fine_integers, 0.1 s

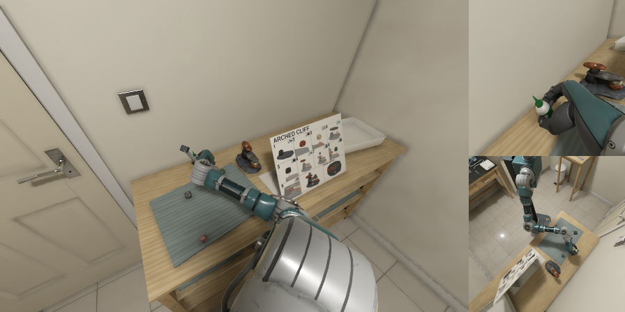R 580 -499 103, 75 -10 -65, -5 -99 9, 25, tips 15 27 124, 24 67 125, 6 68 125, -10 43 56, -22 42 51. Base. Head -57 41. Camera 98 -76 671, 41 -63 -66, -84 -54 0
58024,-49901,10314,27644,-180,12617,2484,1501,2747,12397,2384,6672,12511,611,6789,12529,-1024,4307,5578,-2204,4198,5061,0,0,0,-9999,7201

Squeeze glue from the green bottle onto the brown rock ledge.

60061,-46973,7718,26327,-1302,15747,1037,1581,4241,12001,2278,5910,12318,642,6015,12266,-1060,4256,5557,-2135,4116,5130,11,-16,-1,-9978,7199
